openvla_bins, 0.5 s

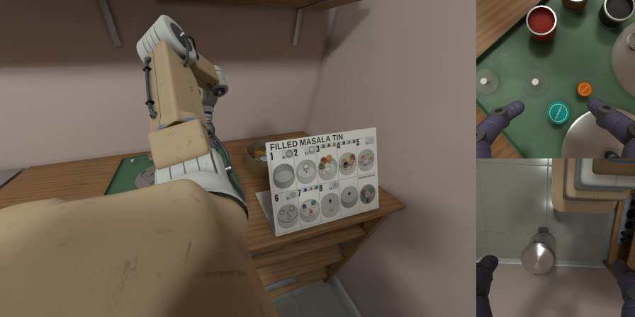R 300 438 33, 0 81 58, -26 -56 78, 126, tips 0 -74 146, 0 74 147. L -147 -6 649, -13 94 31, -91 -23 33, 71, tips 0 44 146, 0 -44 146. Base. Head 75 35. Camera 502, 0 -81 -58

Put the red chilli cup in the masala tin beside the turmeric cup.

128 128 128 128 128 128 255 128 128 128 128 128 128 100 182 61 122 103 112 144 128 128 128 128 128 128 128 128 128 128 128
